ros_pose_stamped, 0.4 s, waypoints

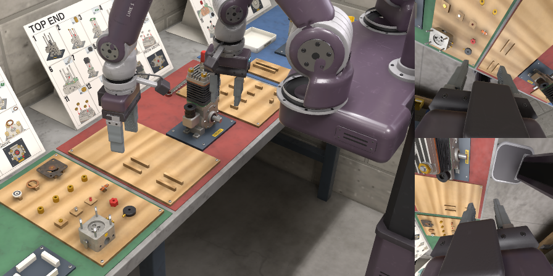R 317 83 1055, 0 0 -100, -94 -34 0, 44. L 422 318 1034, 0 0 -100, 34 -94 0, 68. Base. Camera -291 1036 1771, 46 -66 -59, -82 -58 2
right_pose: {position: {x: 0.3165, y: 0.0831, z: 1.0554}, orientation: {x: -0.819, y: 0.574, z: -0.002, w: 0.001}}
right_gripper: {position: 0.0438}
left_pose: {position: {x: 0.4220, y: 0.3178, z: 1.0344}, orientation: {x: -0.985, y: -0.175, z: -0.001, w: 0.000}}
left_gripper: {position: 0.0679}
base: {forward: 0.0000, left: 0.0000, turn_left: 0.000}

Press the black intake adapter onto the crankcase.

finished: true
